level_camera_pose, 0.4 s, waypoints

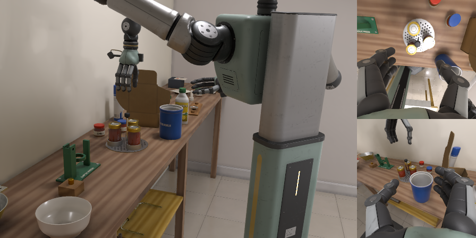R 99 366 1648, -96 20 -17, -17 0 98, 78, tips 0 -49 145, 23 47 147, 0 47 147, -23 47 146. L -185 332 1518, -2 100 -5, 30 5 95, 90, tips 0 54 145, 23 -53 147, 0 -54 147, -23 -53 147. Base. Camera 590, 1 29 96, 100 -4 0
R525592662404520483483500598078t500500500i500500500m500500500r500500500 L454583630498600495530505595090t500500500i500500500m500500500r500500500 B500500500

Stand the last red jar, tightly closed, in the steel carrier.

Rt500499500 L455582630499600495530506595090r500499500
